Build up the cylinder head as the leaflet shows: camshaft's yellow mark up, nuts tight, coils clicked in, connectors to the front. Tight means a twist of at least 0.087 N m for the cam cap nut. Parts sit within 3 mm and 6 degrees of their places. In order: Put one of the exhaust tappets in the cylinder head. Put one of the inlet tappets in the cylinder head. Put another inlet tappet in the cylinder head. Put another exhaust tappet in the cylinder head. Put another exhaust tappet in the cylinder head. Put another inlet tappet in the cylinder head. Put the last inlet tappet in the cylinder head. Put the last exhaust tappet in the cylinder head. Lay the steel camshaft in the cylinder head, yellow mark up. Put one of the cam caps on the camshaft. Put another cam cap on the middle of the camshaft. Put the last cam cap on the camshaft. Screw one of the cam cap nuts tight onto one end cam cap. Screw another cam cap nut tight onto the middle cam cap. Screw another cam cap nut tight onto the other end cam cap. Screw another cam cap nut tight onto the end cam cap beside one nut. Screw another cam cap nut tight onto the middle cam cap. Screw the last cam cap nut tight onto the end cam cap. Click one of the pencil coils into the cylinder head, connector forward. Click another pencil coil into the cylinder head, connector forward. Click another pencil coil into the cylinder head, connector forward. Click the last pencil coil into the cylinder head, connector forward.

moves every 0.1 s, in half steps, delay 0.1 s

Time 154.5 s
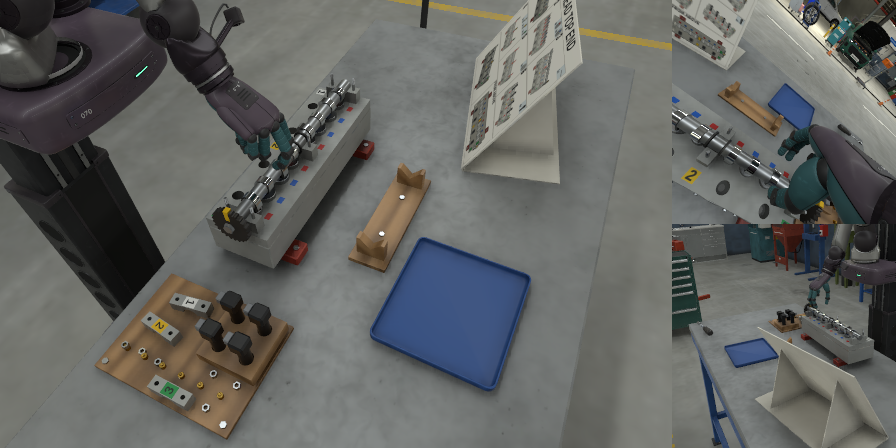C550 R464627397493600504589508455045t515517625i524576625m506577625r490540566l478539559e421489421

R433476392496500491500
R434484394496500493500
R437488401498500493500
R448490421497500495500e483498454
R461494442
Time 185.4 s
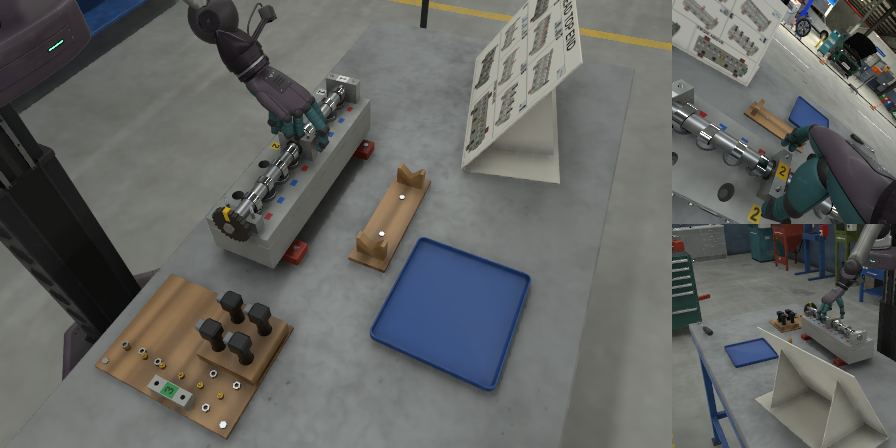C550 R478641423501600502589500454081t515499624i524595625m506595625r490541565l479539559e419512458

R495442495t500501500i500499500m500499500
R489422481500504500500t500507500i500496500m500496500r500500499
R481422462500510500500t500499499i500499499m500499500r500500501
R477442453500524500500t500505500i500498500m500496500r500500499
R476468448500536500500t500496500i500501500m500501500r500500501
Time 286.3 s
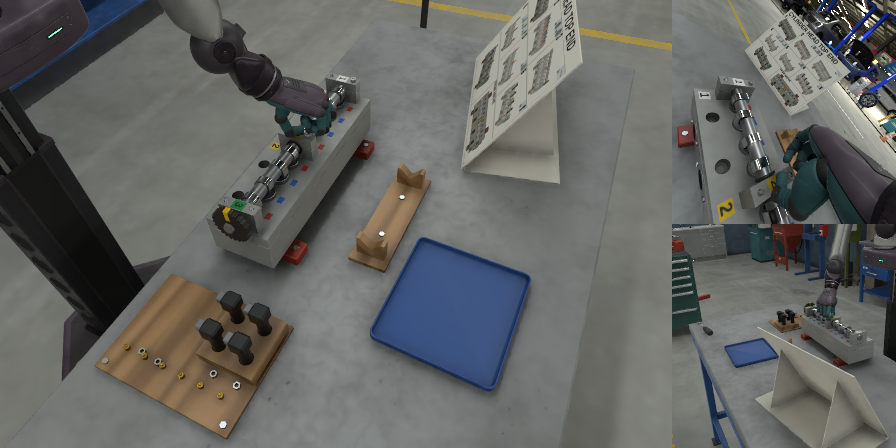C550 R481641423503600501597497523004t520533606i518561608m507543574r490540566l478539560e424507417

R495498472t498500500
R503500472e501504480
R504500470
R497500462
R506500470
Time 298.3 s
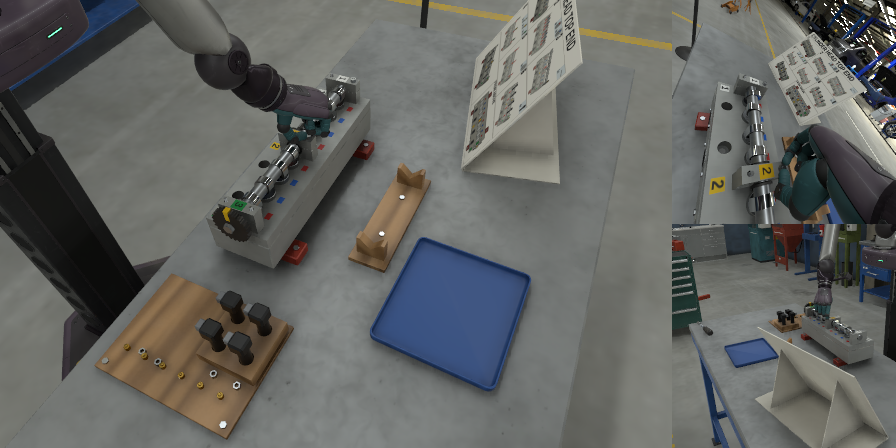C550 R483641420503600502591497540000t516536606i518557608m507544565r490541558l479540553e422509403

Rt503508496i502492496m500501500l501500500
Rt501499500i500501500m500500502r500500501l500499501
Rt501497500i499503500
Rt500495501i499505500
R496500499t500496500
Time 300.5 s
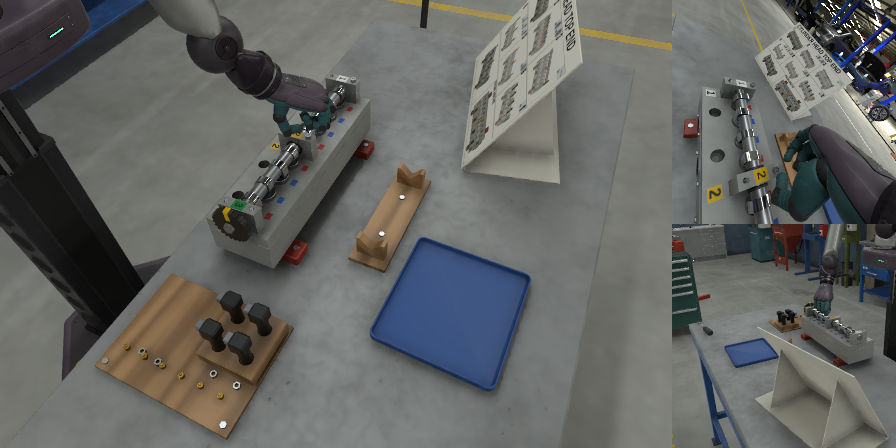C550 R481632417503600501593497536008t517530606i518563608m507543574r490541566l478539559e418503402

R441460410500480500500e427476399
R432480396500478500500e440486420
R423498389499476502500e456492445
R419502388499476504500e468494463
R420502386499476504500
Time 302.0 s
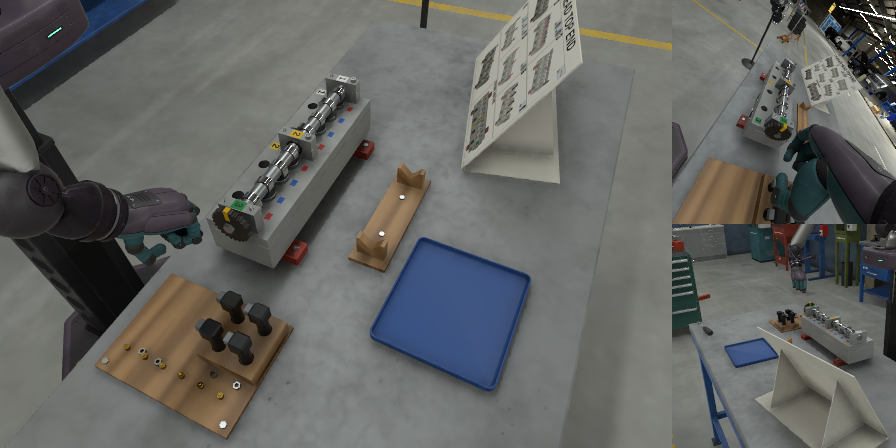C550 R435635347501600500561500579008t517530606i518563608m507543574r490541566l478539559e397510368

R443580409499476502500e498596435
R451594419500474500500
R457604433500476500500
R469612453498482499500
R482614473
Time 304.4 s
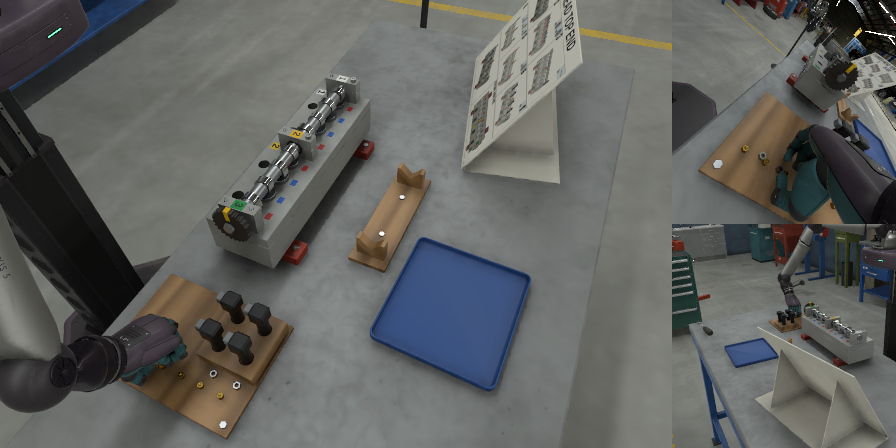C550 R426675331500600500546500589008t517530606i518563608m507543574r490541566l478539559e398551351

hold
R499502502
Rt500505500i500496501
hold
Ri500496501
Rt500502500i501495500
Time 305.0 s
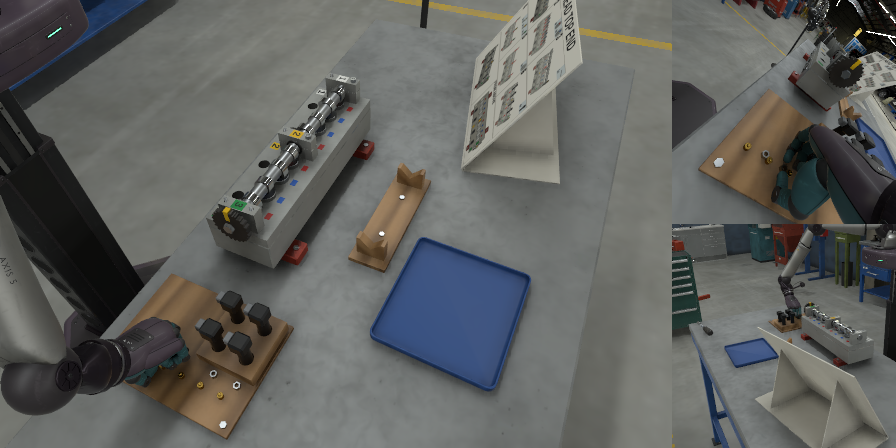C550 R426676331500600500546500589003t517534606i518560608m507543574r490541566l478539559e398552351

hold
Rt500498500i501495500
Rt500499499i500499500
Rt501502498i500498499m500500497r500500497l501501498
Ri500499499
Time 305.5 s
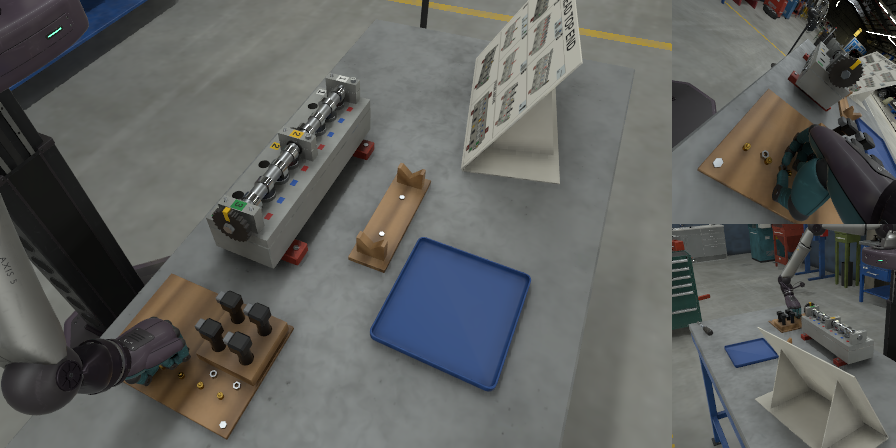C550 R426676331500600500546500589001t517533606i519556607m507543574r490541565l478539559e398552351

Rt500504498i500498499m500500497r500500497l501500497
Rt500504499m500500497r500500497l500500498
Rm500500497l500500498
Ri500497499m500500497r500500497l500500498
Rm500500497r500500497l500501498
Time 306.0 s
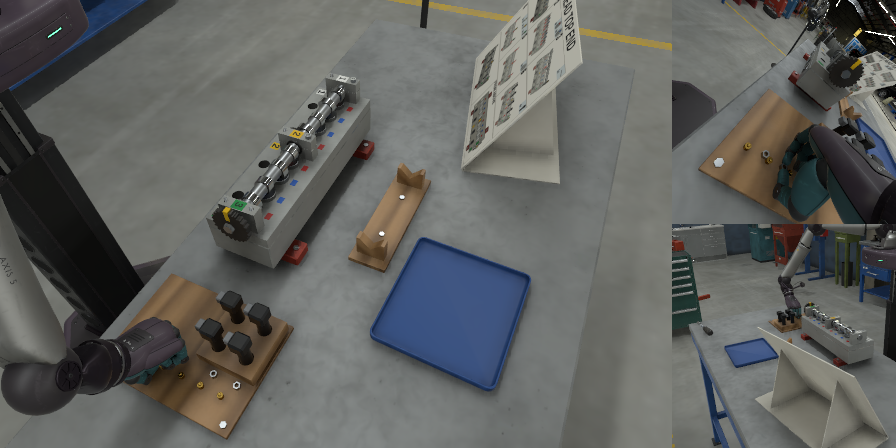C550 R426676331500600500546500589000t518535605i519557607m507543569r490541561l479540555e398552351

Rm500500497l500501498
R498486499
R498460499m500501498r499501499l500501499
R498424501e495432505
R499392502e493404513
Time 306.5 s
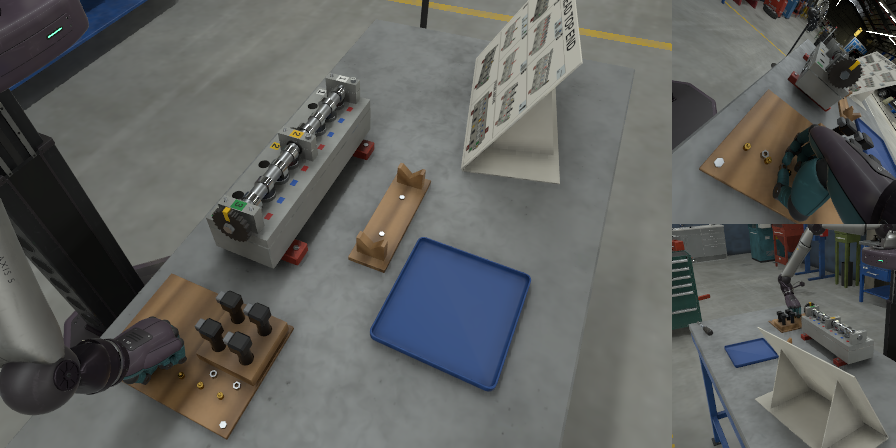C550 R426673331500600500546500589000t518536606i519557607m507544565r490541558l478541553e398547352

R500374506500502500500e494392521
R503368511502504501500e494390530
R508384518502512501500e492400531
R510414523502526501500e487416528
R513442528502538501500
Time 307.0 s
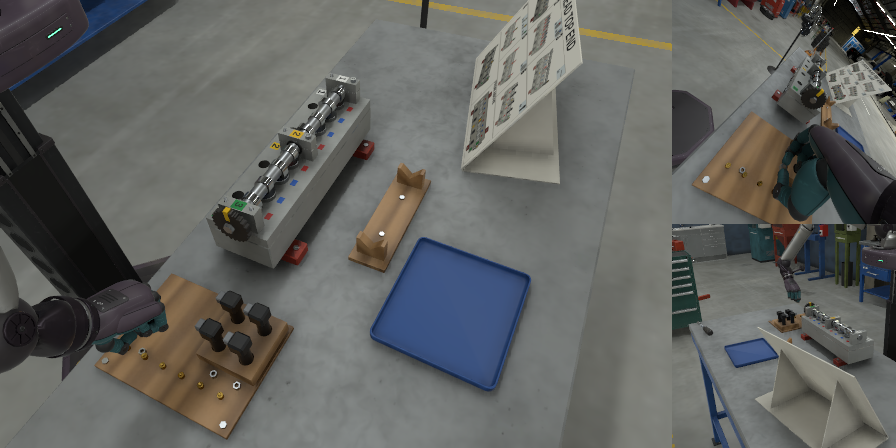C550 R427648333500600500550500587000t518536606i519557607m507544565r490541558l478541553e396525357

R514458533502546501500
R518464536500548500500
R519466538500550500500
R519466538500548500500
R519466540500548500500
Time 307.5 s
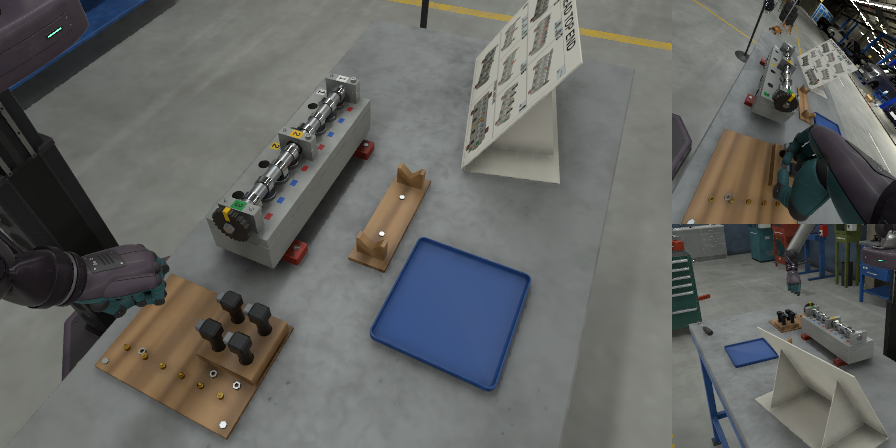C550 R431638340500600500578500562000t518536606i519557607m507544565r490541558l478541553e393512363

R521468540500548500500e482448530
R522470541500548500500e480452528
R523472539500548500500
R525476539500548500500
R526478542500548500500
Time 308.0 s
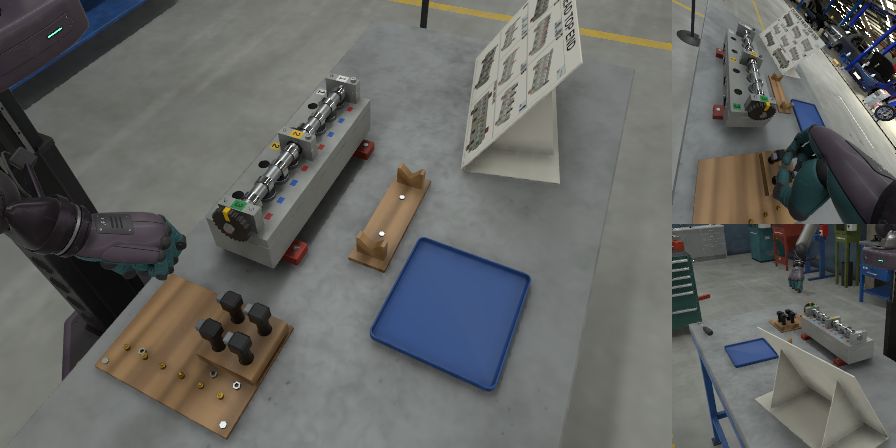C550 R435633348500600500594500534000t518536606i519557607m507544565r490541558l478541553e389502369

R526482542498550499500
R528484542499548498500
R528488542500548500500
R530490543500548500500
R532492543500548500500
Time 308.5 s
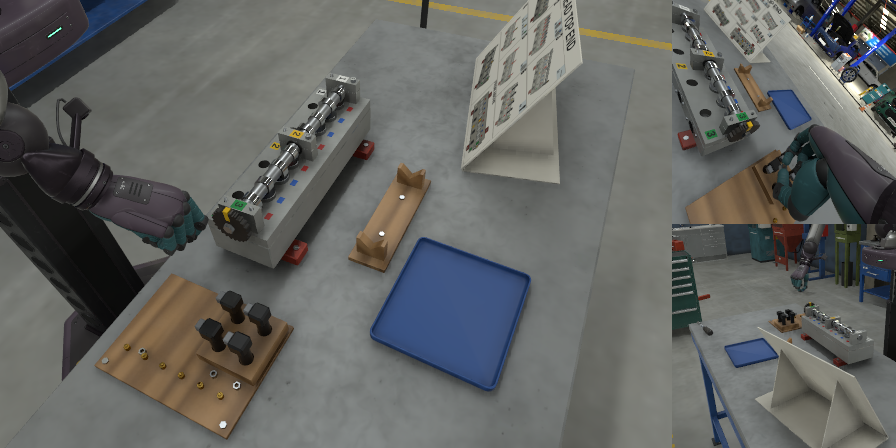C550 R442629356500600500600500499000t518536606i519557607m507544565r490541558l478541553e388496374

R534498546500548500500
R534500544500550500500
R537502542500550500500
R537502542498550499500i501496498r500501499
R538502543498550499500
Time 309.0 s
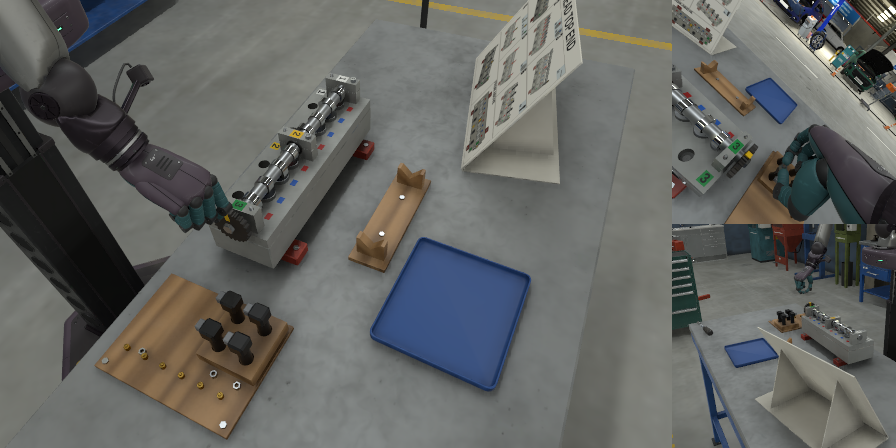C550 R450629366500600501593500464000t518536606i519557607m507544565r490541558l478541553e403494393

R538504543498550499500
R537504541498550499500
R534506538498548499500
R531508533498544499500
R526516527500534500500
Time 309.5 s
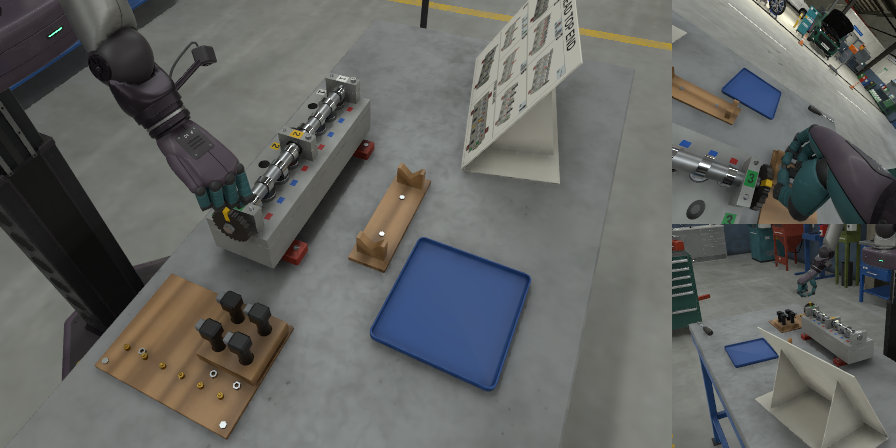C550 R458631374500600500574500433000t518536606i519556607m507544565r490542557l478541553e417498420

R520526520500522500500
R512538511
R503538505
R499526502498502499500
hold
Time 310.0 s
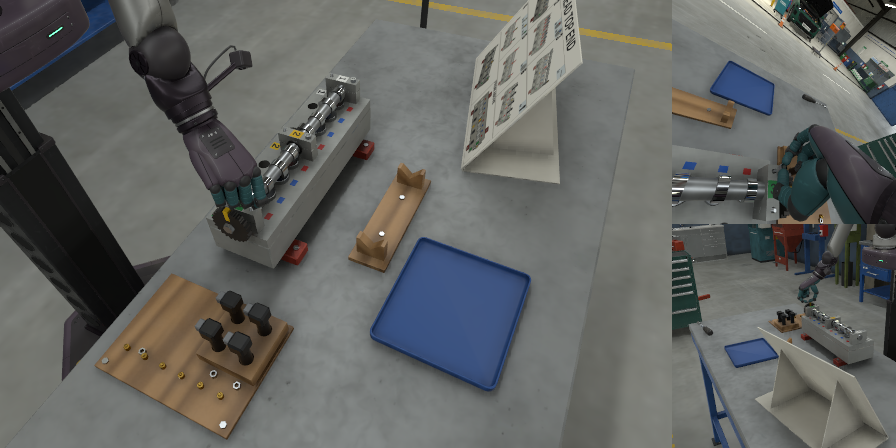C550 R461637378500600500565500424000t518536606i519556607m507544565r490542557l478541553e424506429

hold
R496498499
hold
hold
hold
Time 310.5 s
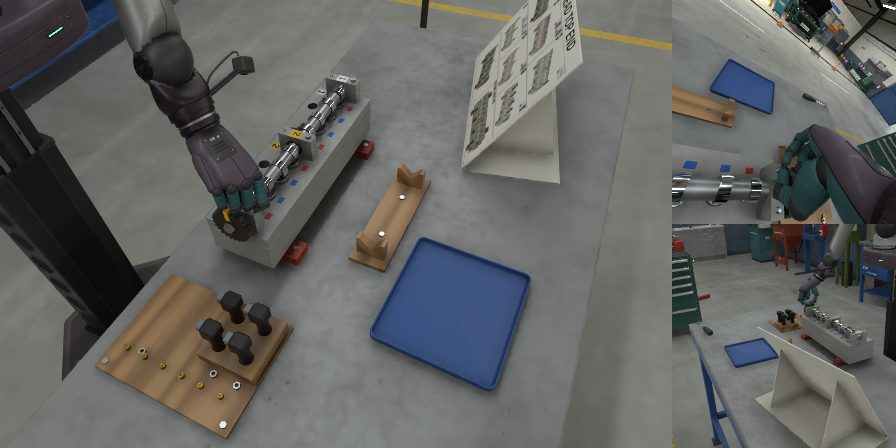C550 R461638378500600500565500424000t518536606i519556607m507544565r490542557l478541553e424506430

R497498497
hold
hold
R497500497
hold
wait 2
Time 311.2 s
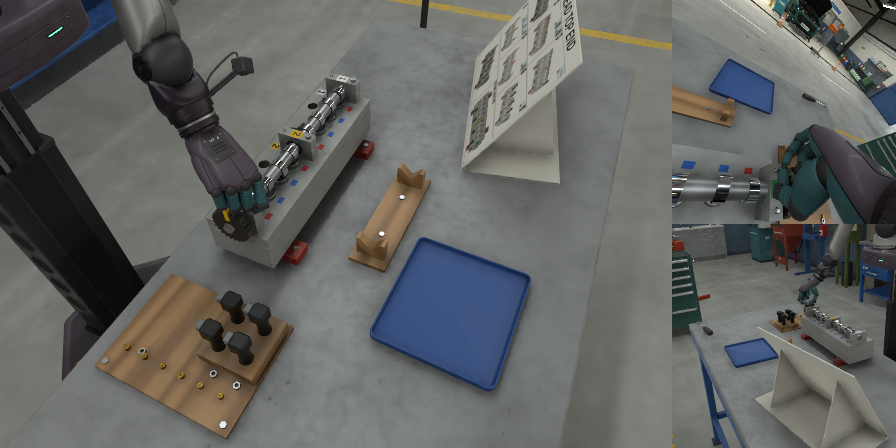C550 R461638378500600500565500424000t518536606i519556607m507544565r490542557l478541553e424506429

R496500499t500502500
R496502499
R496506499
R496510499
R498512499
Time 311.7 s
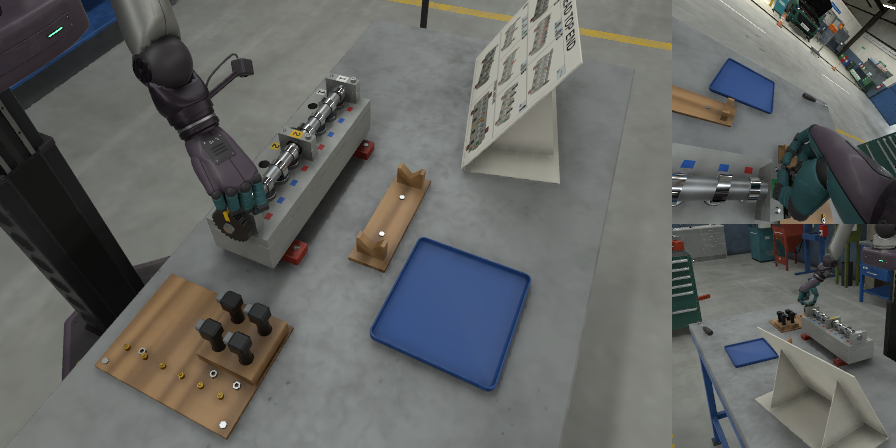C550 R461639378500600500565500424001t518535606i519556607m507544565r490542557l478541553e425507429

R498510499
R498508499
R496506499
hold
hold
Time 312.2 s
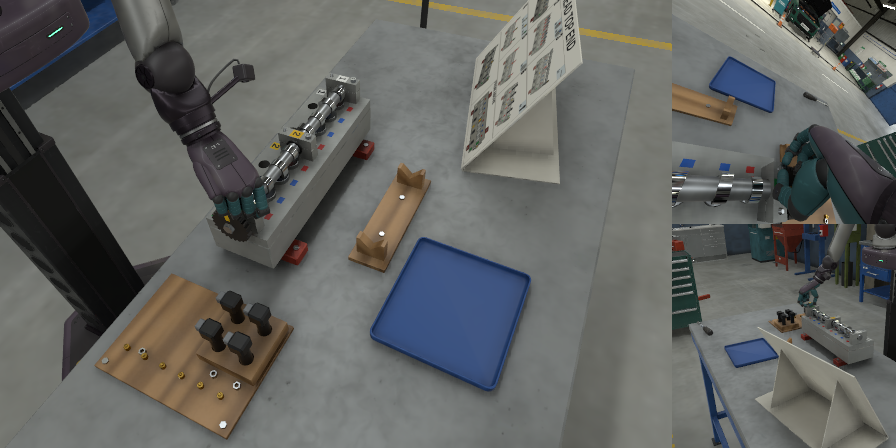C550 R461641377500600500565500424000t518535606i519556607m507544565r490542557l478541553e426508428

hold
Rt500502499i500498499
Rt500500501i500500501
Rt500498500i500502500
Rt500497501i500503500
Rt500498500
R498500499t500499500i500501500
Ri499501500m500499504r500500502l500499502
R498498499i499501500m500500506r501497504l500498503
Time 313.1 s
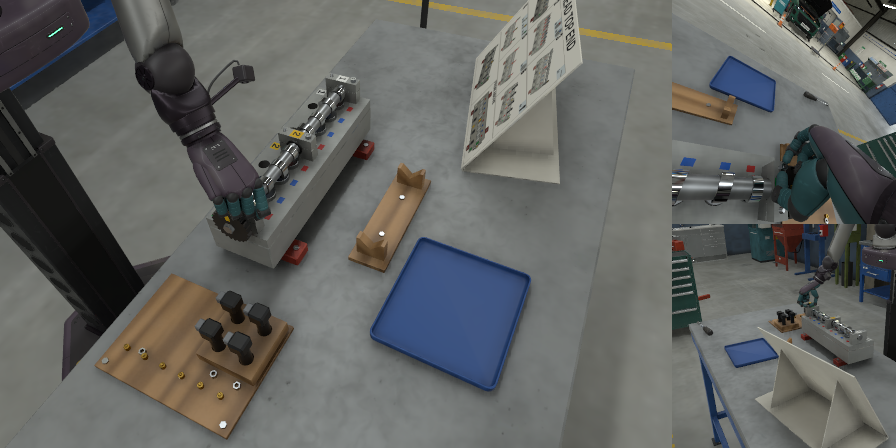C550 R461641378500600500565500424004t517532607i519559607m507544565r490542557l478541553e426509428

R499498510504500501500m500499507r500498506l500499502
R501496527507504504500m500500502r500500504l501498503
R501498529509504506500m499500502r500501503l501499503
R495498513i500500501m499500502r500500502
R485498494i500499500r500500502l500500502
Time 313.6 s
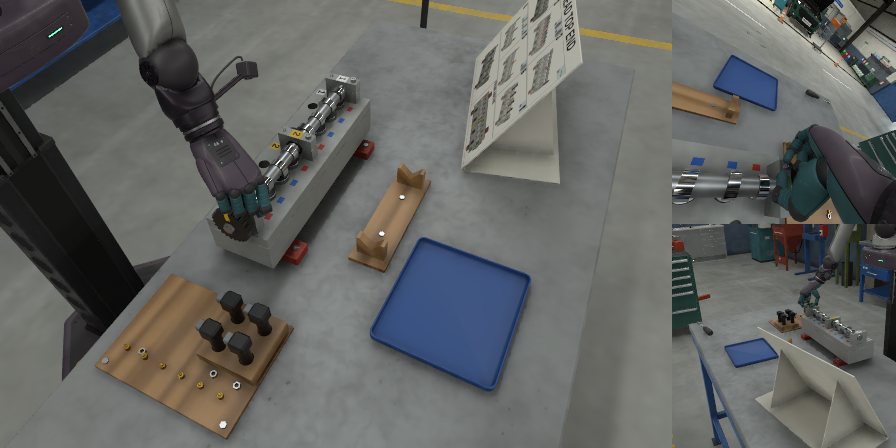C550 R461641382497600503564504423005t517532607i518561608m506543571r490541564l479539557e425508430

R480498482m500500502
R476498481r500500501
R469500484
R478502480
R503504472i501495498
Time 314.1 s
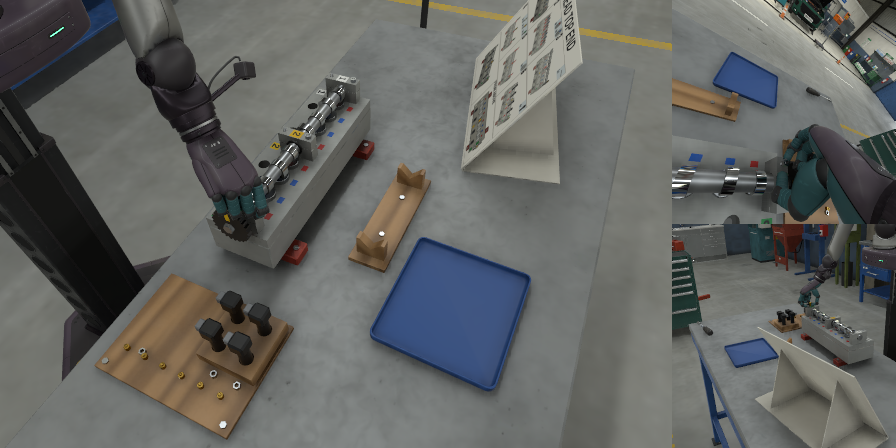C550 R458641379497600504563505423006t517532607i517564609m506543574r490541565l478539559e424506426

R522504471
R522504485t500501500i500499500
R515500504l501500501
R515498514i499501500
R521498516i500501500
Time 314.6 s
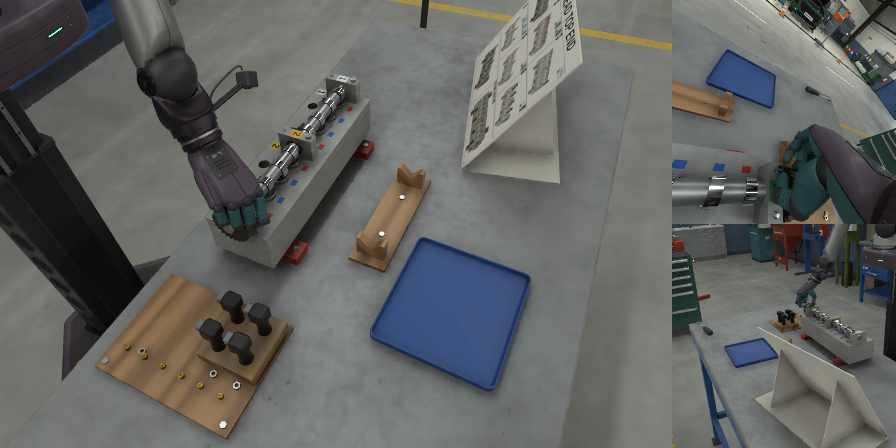C550 R461642376496600504563505423005t516532607i518560608m506543574r490540566l479539559e426508425

R526498513t502502499
R516496517
R493494527t503503498
R472494528t501502499
R468494512t499500500
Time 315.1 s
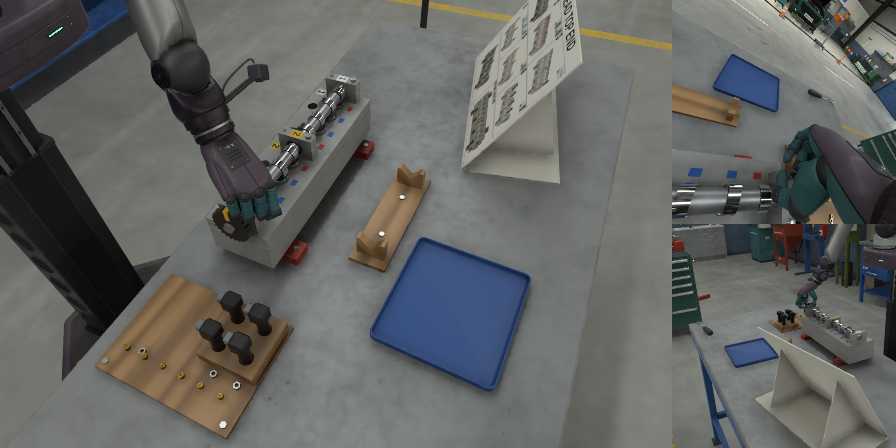C550 R464641380497600504563505423004t518533606i518561608m506543574r490540566l479539560e426508430

R473496491t499499500
R478498482
R476500479
R471500486
R480502482i500497499
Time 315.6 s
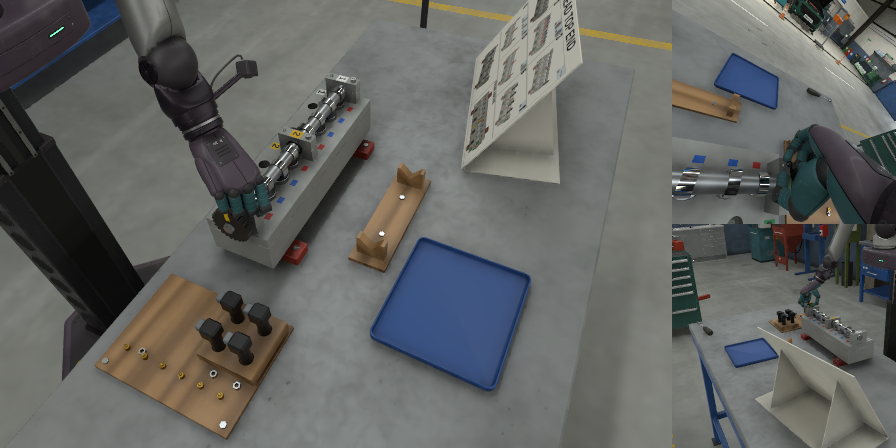C550 R459641379497600504563505423006t517533606i518564609m506543574r490540566l479539560e425507427

R503504472i500496499
R522504471i500496499
R523504483i500499499
R517500505
R515498514i500501500
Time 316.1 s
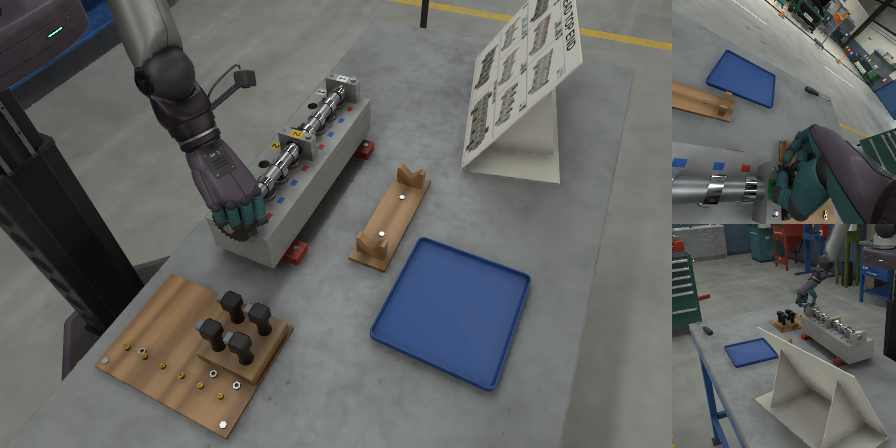C550 R461642375496600504563505423005t516532606i518561607m506543574r490540566l479539560e425508424

R521498516t501501500
R528498513t502501500
R516496517
R493494527t502503499
R472494528
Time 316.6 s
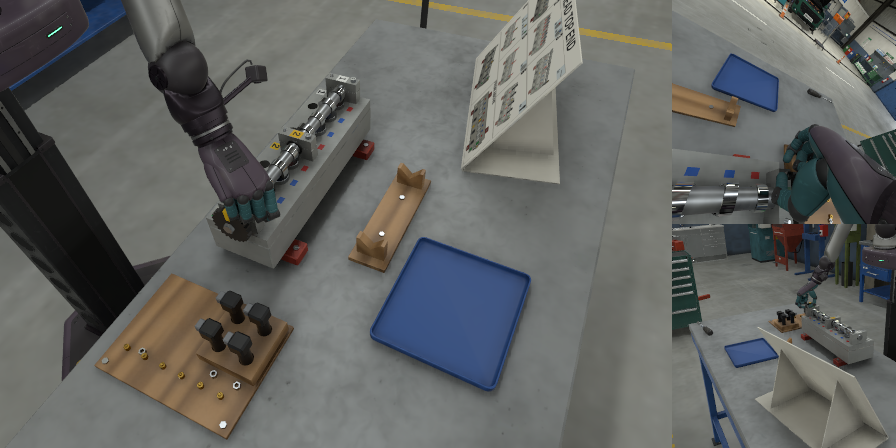C550 R464642380497600504563505423005t518533607i518561608m506543574r490540566l479539560e426509429

R468494512t500501500
R473496493t499499500
R478498482
R476500479
R468498479
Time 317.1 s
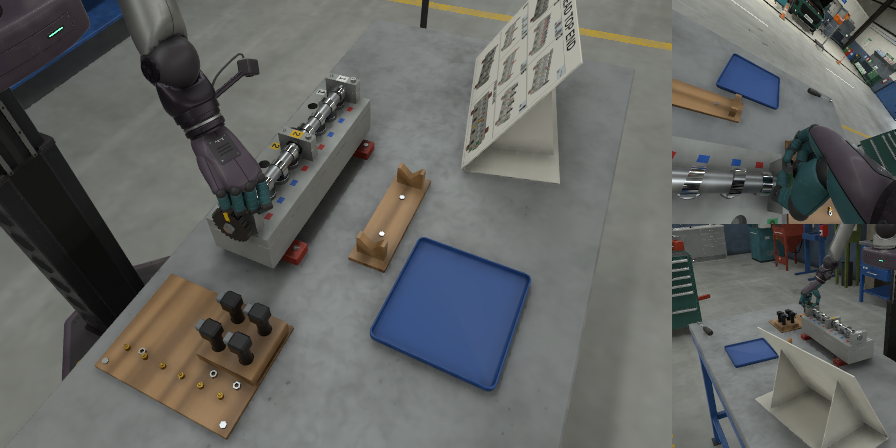C550 R461641381497600504564505424004t517533606i519561607m506543574r490540566l479539560e425507428

R474500473
R489502456
R498504450i498501501
R500502461
R497502481i497506503
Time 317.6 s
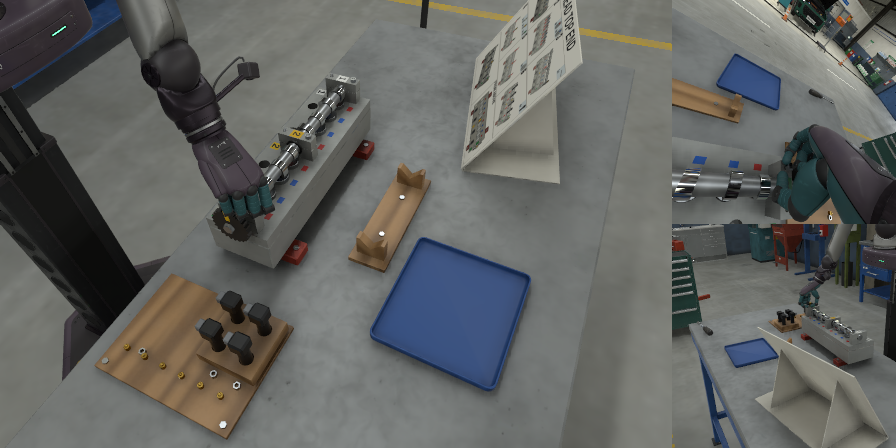C550 R461642377496600503564505423004t517532607i518560607m506543574r490540566l479539560e425508423

R517498513i499501500
R523500522i500500499
R526498519i500499499
R518496511t504501500
R493494504t504502499
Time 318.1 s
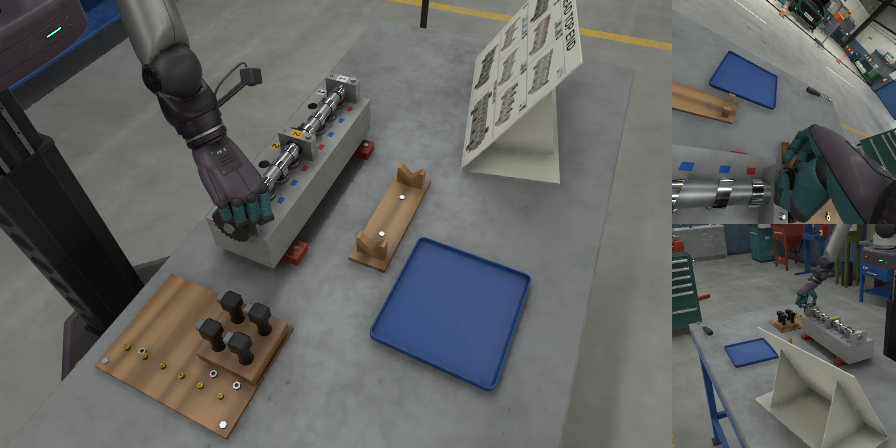C550 R463642378497600504563505423007t516531608i518562608m506543574r490540566l479539560e426509428

R473494499t502503498
R473494499t500501499
hold
hold
hold
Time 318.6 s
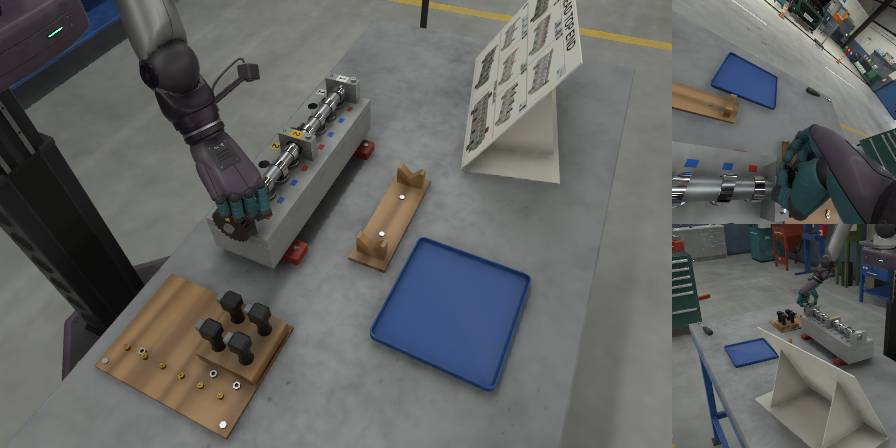C550 R461641378497600504563505423004t518533606i518562608m506543574r490540566l479539560e425507427

hold
R498498516
R499498529
R494500521
R487500501
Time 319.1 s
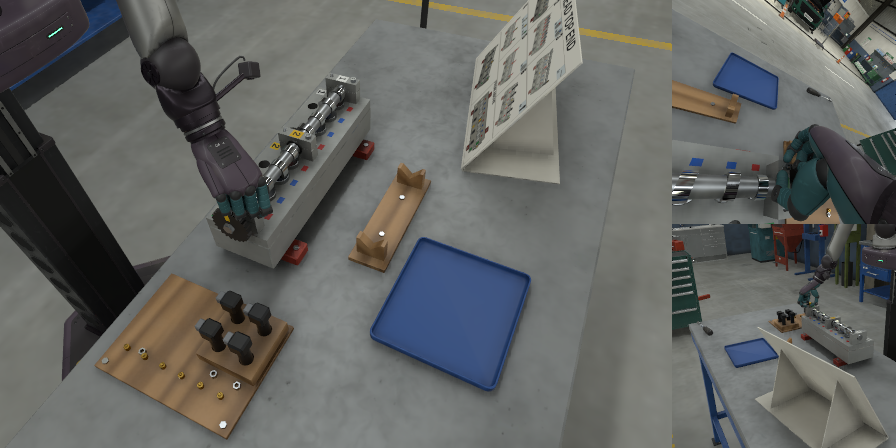C550 R462641381497600504563505423005t518533606i518563608m506543574r490540566l479539560e425508431

R482500483
R478498480i500499500
R472498480i500499500
R468498479
R480502464
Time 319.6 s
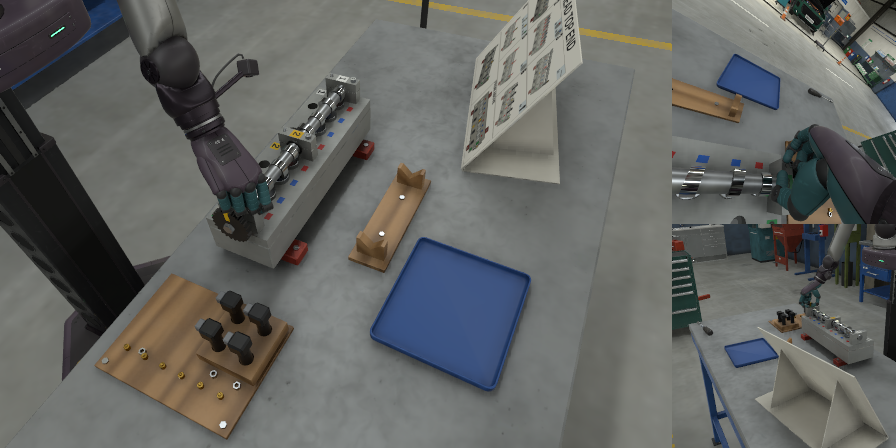C550 R461641381497600504565505424004t518533606i519561608m506543574r490540566l479539560e425507427

R494504451
R499504454
R497500470i498504502
R514498504t499501500
R520500520
